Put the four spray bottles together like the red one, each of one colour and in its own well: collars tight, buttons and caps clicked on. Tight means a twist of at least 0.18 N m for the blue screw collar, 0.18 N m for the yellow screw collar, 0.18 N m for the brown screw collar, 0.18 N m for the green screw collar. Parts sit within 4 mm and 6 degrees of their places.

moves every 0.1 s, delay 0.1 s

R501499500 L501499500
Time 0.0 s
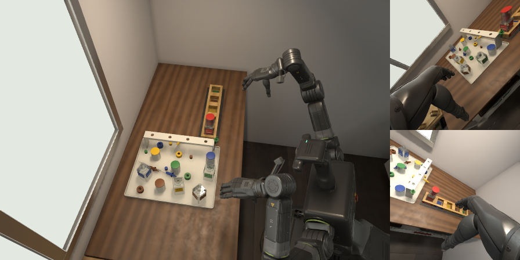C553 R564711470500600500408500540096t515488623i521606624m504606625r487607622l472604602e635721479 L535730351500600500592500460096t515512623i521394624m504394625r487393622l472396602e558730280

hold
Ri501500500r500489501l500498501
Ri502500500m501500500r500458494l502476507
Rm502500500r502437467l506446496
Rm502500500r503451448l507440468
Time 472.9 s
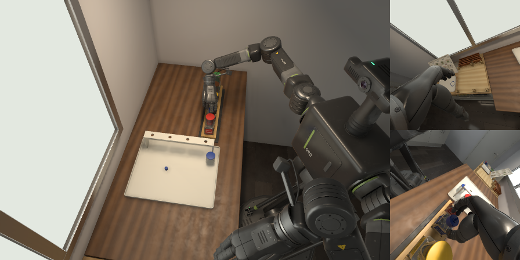C553 R515758485499600499528500404044t515517624i524576625m506576625r490541566l479539559e574683506 L520650285500600500596500529096t515512623i521394624m504394625r487393622l472396602e586658257

R501500500501442499500
R501500500502441499500t500502500i499498500m500498500e467499487
R501500500502441500500t500505500i499495500m500495500
R500499500501444500500i500495500
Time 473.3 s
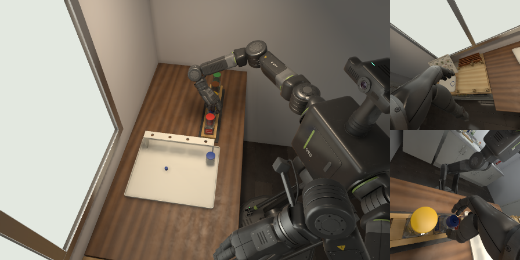C553 R515758485500600499590500456042t515518624i524575625m506575625r490541566l478539559e561683500 L520650285501600500596500529096t515512623i521394624m504394625r487393622l472396602e586657257

R501500500501462500500t500504500i500495500m500495500
R501499499501483500500t500504500i500495500m500495500
Rt500504500i500495500m500495500
Rt500504500i500495500m500495500
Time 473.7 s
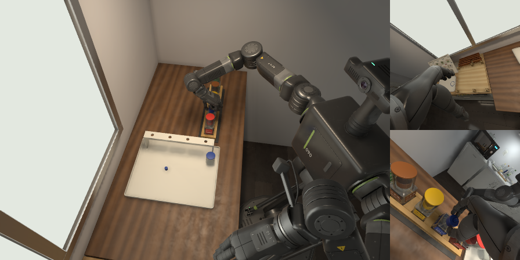C553 R515758485500600499600500500029t515524624i524568625m506568625r490541566l478539559e558684499 L520650284501600500596500529096t515512623i521394624m504394625r487393622l472396602e586657257

Rt500499500i500495500m500495500
Rt500505499i500498499m500498499
Rt501512497i499497498m500497498r500500497l501500498
Rt501519495i499495498m500495497
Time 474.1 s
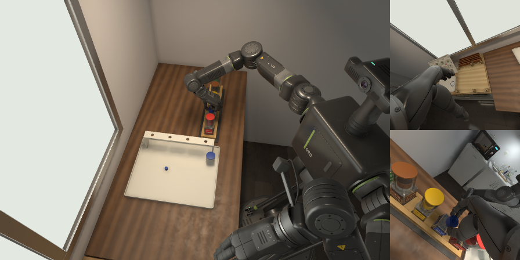C553 R515758485500600500600500500027t515524624i524565625m506566625r490541566l479539559e558684499 L520650285500600500596500529096t515512623i521394624m504394625r487393622l472396602e586657257

Rt501516496r500500497l501500497
R501499500500502500500i499492498m499493497r500500497
R501499500500519500500l501500498
R501499499500540500500r500500497l500500498
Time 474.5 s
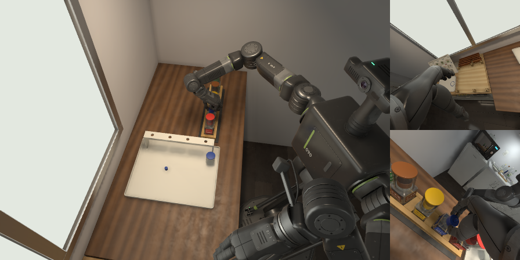C553 R515758485500600500600500496025t515526624i524566625m506566625r490540562l479539556e559684499 L520650285501600500596500529096t515512623i521394624m504394625r487393622l472396602e586657257

R501499499500552500500m500493498l500500498
R501499500500554500500r500501497l500500498
R501499500500553501500
R501499499500554501500r500501498l500501498
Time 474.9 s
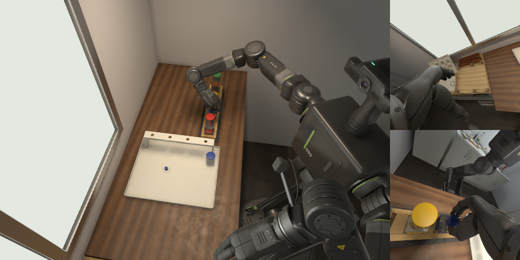C553 R515758485500600500572500431024t514526624i524565625m506567625r490541559l479539553e567684503 L520650285501600500596500529096t515512623i521394624m504394625r487393622l472396602e586657257

R501499499500554500500
R501499500500554500500r499501498e542497513
R501499499500553501500
R501499499500554501500t503514496r500501499l500501499e549497509
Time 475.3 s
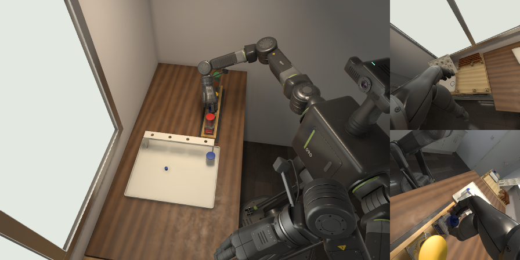C553 R515759485501600500503500400024t514526624i524565625m506567625r490542557l478540552e584682508 L520650284501600500596500529096t515512623i521394624m504394625r487393622l472396602e586658257

R501499500500553501500
R501500499500553501500t502512497i499494499m500494498
R501500499500546501500t500504499i500498499m500498499
R501500499500537501500t499500500i500501500m500501500l500499501e520485499
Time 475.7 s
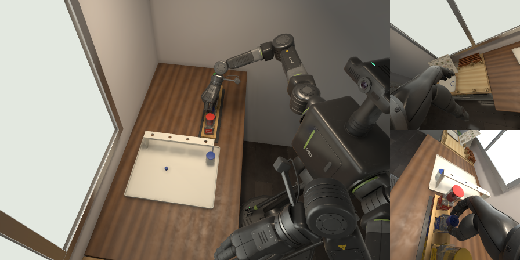C553 R515759485501600500433500426025t515526624i524566625m506567625r490542556l478541551e600678509 L521650285500600500596500529096t515512623i521394624m504394625r487393622l472396602e586658257

R500500499501532500500t500499500m500501500r499500500
R500499499500525500500t500498500i500502500m500502500
R500499498500513500500t501498500i500502500m500502500
R500499499500498500500t500495500i500506500m500505500r500499501e504506501
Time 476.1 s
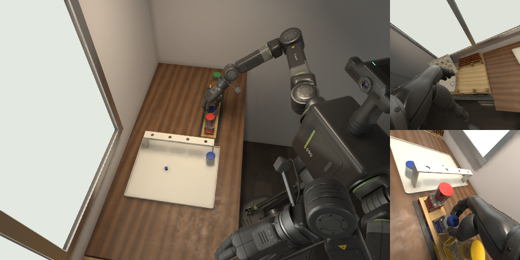C553 R515759486500600500409500459029t514524624i524568625m506569625r489542556l478540552e602671509 L520650285500600500596500529096t515512623i521394624m504394625r487393622l472396602e586657257

R500499499501481500500t500494500i500507500m500506500r501498503l501499504e502520502
R500499499500470500500t500495500i500506500m500505500r500499506l501499503
R500499498500465500500
R499498498500457500500t501499500r500500503l500500503
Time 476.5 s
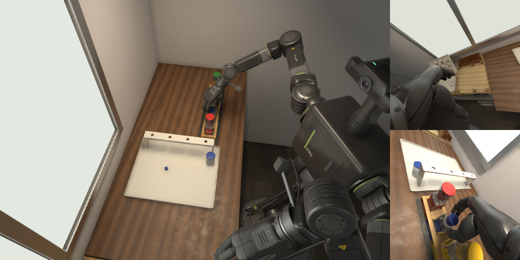C553 R516759486500600500424500435042t514518624i524575625m506575625r490541561l478539555e601679510 L521650285500600500596500529096t515512623i521394624m504394625r487393622l472396602e586657257

R499499498500448500500m500501500r500500502
R499499498500443500500r500500502l500500503
R499499499500441500500r500500502l501500502
R500499499500442500500r500500502
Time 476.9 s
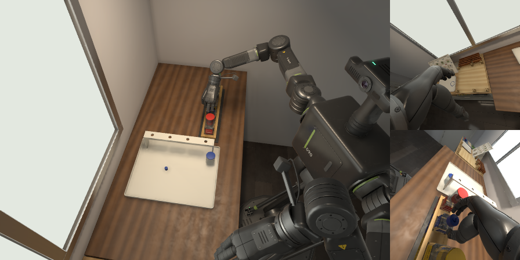C553 R515759485499600500488500401043t515518624i524576625m506576625r490541564l478539558e583683508 L520650285500600500596500529096t515512623i521394624m504394625r487393622l472396602e586657257

R500499499500441499500l501500501
R501500499501442499500
R501500499502442500500
R501499499502442500500
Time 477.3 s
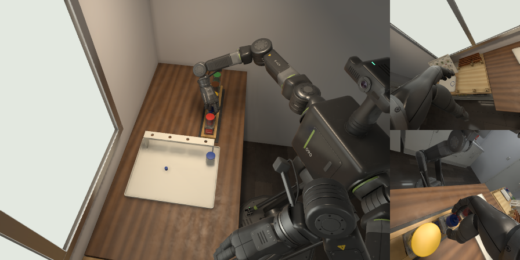C553 R515759485499600499566500425043t515518624i524576625m506577625r490541566l479539559e565684502 L520650284500600500596500529096t515512623i521394624m504394625r487393622l472396602e586657257

R500499499501442499500t500502500i500498500m500498500
R500500500501442499500t500505500i500496500m500495500e481498491
R501500500501445500500i500496500
R501499500501464500500i500496500m500495500
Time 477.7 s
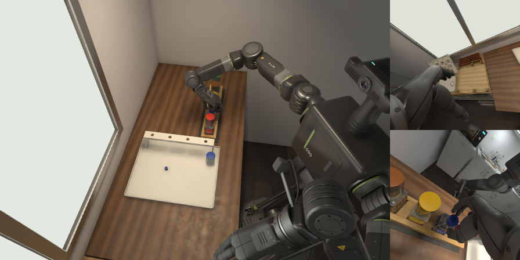C553 R515759485500600499600500498037t515521624i524573625m506573625r490541566l479539559e558683499 L520650284501600500596500529096t515512623i521394624m504394625r487393622l472396602e586657257

R501499499501484500500t500503500i500496500m500495500
Ri500496500m500496500
R501499500t500503500i500496500m500495500
Rt500503500i500496500m500495500
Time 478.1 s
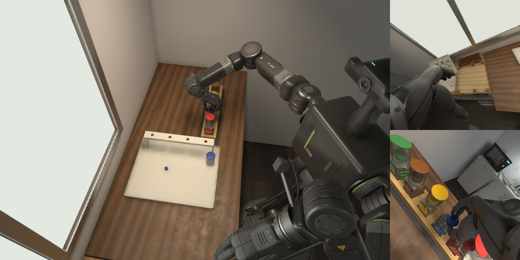C553 R515759485500600499598500521029t515524624i524568625m506568625r490541566l479539559e558683499 L520650285501600500596500529096t515512623i521394624m504394625r487393622l472396602e586657257

Rt500499500i500496500m500501500
Ri500496500
Rt500506499i499499500m500497499
Rt501513498i499497499m500493498r500500497l500500498
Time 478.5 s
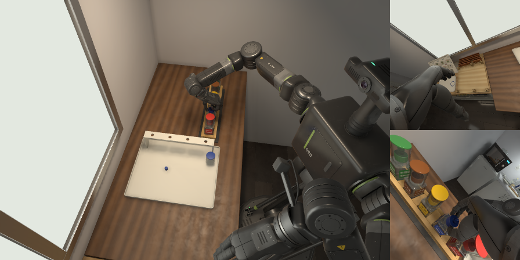C553 R515759485500600500598500521028t515523624i524565626m506568625r490541566l479539559e558683499 L520650285500600500596500529096t515512623i521394624m504394625r487393622l472396602e586657257

R501499499500504500500t501508499i499499499m500495499l501500497
R501499499500523500500t501508499i499497499r500500497
R501499499500544500500t501509498i499496499m499494498r500500497l501501497
R501499499500556500500t501510498i500495499
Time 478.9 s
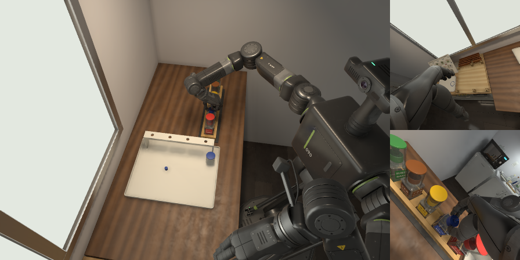C553 R515759485500600500600500499026t515525624i523566625m507567625r490541562l479539556e559684499 L520650284501600500596500529096t515512623i521394624m504394625r487393622l472396602e586657257

R501499499500558500500t501511497m499493497r500500497l500500498
R500499500500558500500t501513497i499494499m500492498r500501497l500500498
R500499500500558501500t502514496i499493498m500492497l500500498
R501499499500558501500r500501498l500501498
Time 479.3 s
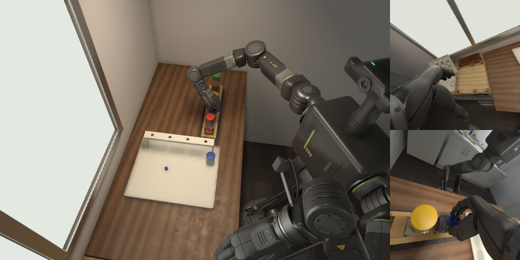C553 R515759485501600500566500425025t515526624i524565625m506566625r490541559l479540553e568684504 L520650285501600500596500529096t515512623i521394624m504394625r487393622l472396602e586657257

R501499499500557501500r500501498e544496514
R501499500500558500500i499494498l500501499e550499513 Le498501501
R502499500500558501500
R501500499500558501500r499501499l500501499
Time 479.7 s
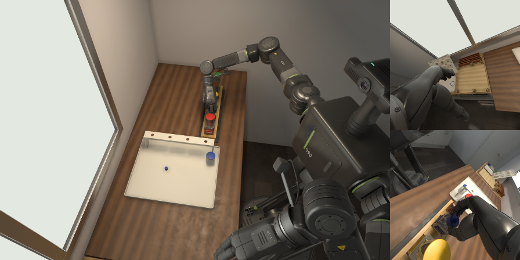C553 R515759486501600500490501401024t515526624i524565625m506566625r490542557l478541552e587683509 L520650284501600500596500529096t515512623i521394624m504394625r487393622l472396602e585658257

R502500499500556501500t501511498i499496499m500494498
R501499499500548501500t500504500i500498500m500498500r501500500
R501499499500538501500t500499500i500501500m500501500r501499501l500499501
R500500499501533501500t500499500i500501500m500501500
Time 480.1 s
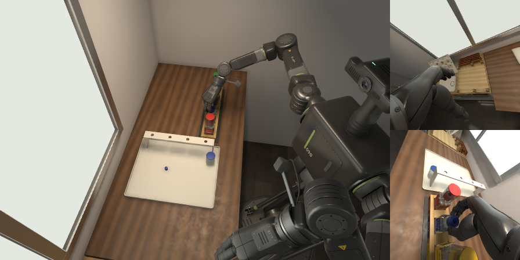C553 R515759486501600500425500434026t514525624i524565625m506566625r490542556l478542551e601677509 L521650284500600500596500529096t515512623i521394624m504394625r487393622l472396602e585658257

R500500498500527501500t501498500i500502500m500502500
R500499497500515501500t501498500i500502500m500502500
R500498498500499500500t500495500i500507500m500506500r500500501l501500501e501505500
R500499499500483499500t500495500i500508500m500507500r499500503e503520502
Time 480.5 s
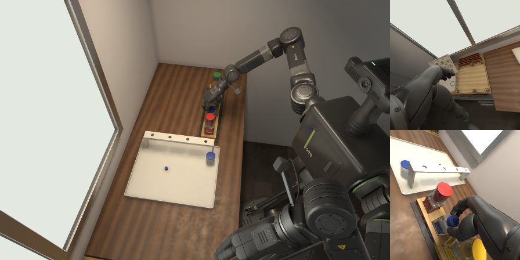C553 R515759486500600500409500459031t515522624i524568625m506569625r491542557l478541552e602672509 L520650285500600500596500529096t515512623i521394624m504394625r487393622l472396602e585658257

R500499499500471500500t500496500i500507500m500506500r499499503l501499505
R499499498500465500500r500497504
R500500498500457500500r500498504l500499503
R500499498500449500500i499500500l500500502
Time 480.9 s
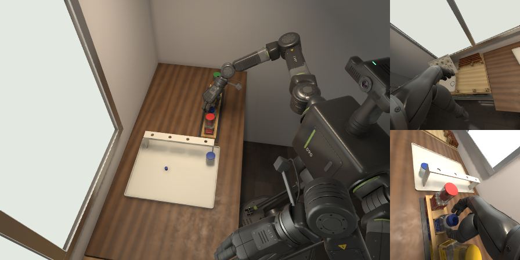C553 R515759486500600500433500426043t515518624i524576625m506576625r490539562l479540556e598681510 L521650285500600500596500529096t515512623i521394624m504394625r487393622l472396602e585658257

R499498498500444500500r500500502l500500502
R499498499500442500500r500500502
R500499499500442500500l500500501
R500499499501441500500r500501501l500500501
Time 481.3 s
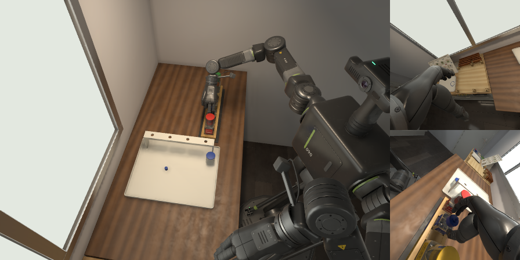C553 R515759485499600499507499400043t515518624i523576625m506576625r490539565l479539559e578683507 L520650285500600500596500529096t515512623i521394624m504394625r487393622l472396602e585658257

R500499499501441499500r500501501
R500499499501441499500
R501500499501441499500
R501500500502442500500t500502500i500498500m500498500
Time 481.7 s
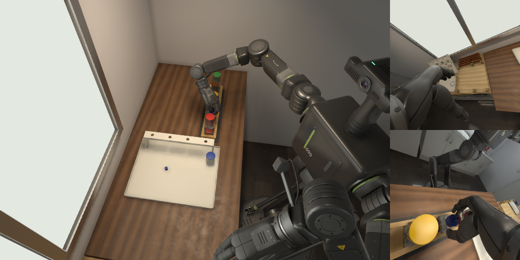C553 R515759485499600499579500438043t515518624i523576625m506576625r490540566l478539559e562684501 L520650284500600500596500529096t515512623i521394624m504394625r487393622l472396602e585658257

R501500500502441500500t500505500i500496500m500495500e484498492
R501499500501443500500i500496500m500495500
R501499499501462500500t500504500i500496500m500495500
R501500499501483500500t500504500i500496500m500495500
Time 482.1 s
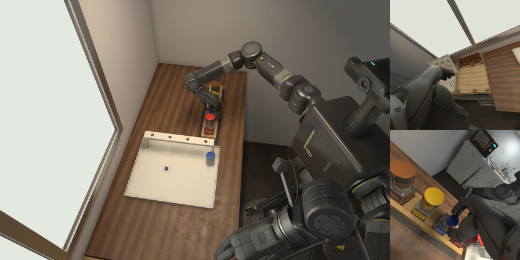C553 R515759485500600499599500514035t515522624i523572625m506571625r490540566l478539559e558683499 L520650284501600500596500529096t515512623i521394624m504394625r487393622l472396602e585658257

Rt500504500i500496500m500495500
Rt500504500i500496500m500495500
Rt500499500i500496500m500500499
Rt500499500i500496500m500501500
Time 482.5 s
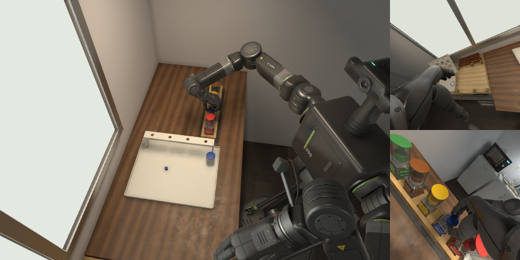C553 R515759485500600500598500521027t515524625i523567625m506567626r490540566l478539559e558683498 L520650285501600500596500529096t515512623i521394624m504394625r487393622l472396602e585658257

Rt501506499i500499500m500497499
Rt501513497i500498499m500494498r500500498l501500498
R501499500500502500500t501510498m500495499r500500497
R501499500500520500500i499497499r500500497l501500497
